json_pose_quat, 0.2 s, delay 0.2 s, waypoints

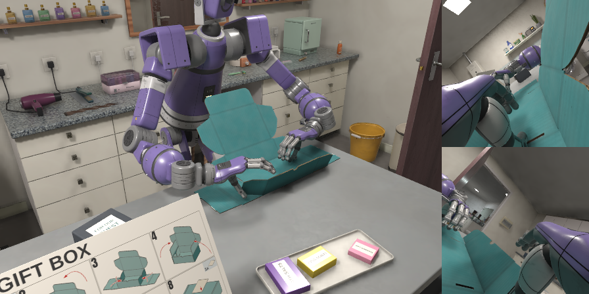R 523 -153 906, 35 66 -67, 31 59 74, 96, tips 14 -12 123, 21 106 124, 4 106 125, -13 107 122. L 418 76 866, 6 -57 -82, -8 82 -57, 44, tips 16 -21 120, 21 -80 125, 4 -80 125, -12 -81 122. Base. Camera 1214 -752 1467, -74 51 -44, 58 82 -3
{"right": {"position": [0.523, -0.153, 0.906], "rotation": [0.099, 0.218, 0.887, 0.395], "gripper": 0.096, "thumb": [0.014, -0.012, 0.123], "index": [0.021, 0.106, 0.124], "middle": [0.004, 0.106, 0.125], "ring": [-0.013, 0.107, 0.122]}, "left": {"position": [0.418, 0.076, 0.866], "rotation": [0.019, -0.049, 0.953, -0.298], "gripper": 0.044, "thumb": [0.016, -0.021, 0.120], "index": [0.021, -0.080, 0.125], "middle": [0.004, -0.080, 0.125], "ring": [-0.012, -0.081, 0.122]}, "base": [0.000, 0.000, 0.000]}

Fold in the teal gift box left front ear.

{"right": {"position": [0.484, -0.131, 0.913], "rotation": [0.069, 0.152, 0.901, 0.401], "thumb": [0.015, -0.012, 0.124], "middle": [0.004, 0.107, 0.125], "ring": [-0.013, 0.107, 0.121]}, "left": {"position": [0.417, 0.075, 0.858], "rotation": [0.017, -0.048, 0.951, -0.304], "gripper": 0.064, "thumb": [0.017, -0.002, 0.122], "middle": [0.004, -0.081, 0.125]}}
